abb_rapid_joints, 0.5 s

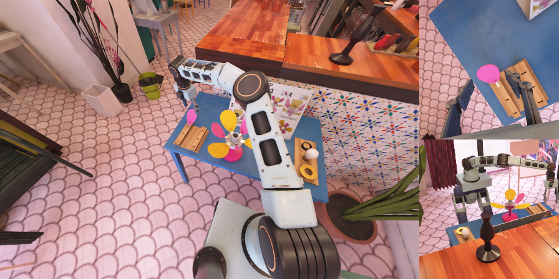R joints -24 71 60 56 -68 73 -88, 531 491 149, 20 3 -98, -31 -95 -9, 77. Torso joints 347. Base. Camera -13 161 731, 53 20 -83, 36 -93 0
MoveAbsJ [-23.8,71.3,59.6,55.9,-67.8,72.5,-87.7], vmax, fine, tool0;
g_MoveTo 77.3;
Set_torso [346.7];
Set_base [0.0,0.0,0.0];

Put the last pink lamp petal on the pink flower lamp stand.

MoveAbsJ [-26.7,74.0,59.8,49.0,-68.0,75.3,-107.5], vmax, fine, tool0;
Set_base [0.1,0.0,0.0];
